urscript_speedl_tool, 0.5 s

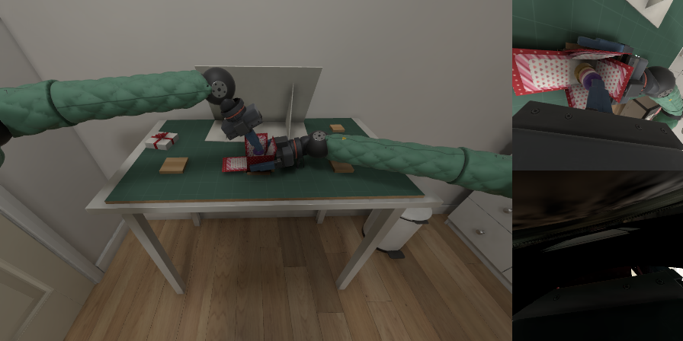R -8 363 515, -98 19 -3, 3 0 -100, 110. L 7 326 515, 50 87 1, 87 -50 3, 0. Base. Head -1 39. Camera 414, 0 64 77, 100 0 0

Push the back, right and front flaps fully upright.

speedl(in_tool([-0.007, 0.000, 0.024, 0.00, -0.02, 0.00]), a=5) # right
rq_move(0) # right
speedl(in_tool([0.000, 0.000, 0.000, 0.00, 0.00, 0.00]), a=5) # left
rq_move(253) # left
set_base([0.000, 0.000, 0.000])
set_head([0.00, 0.00])
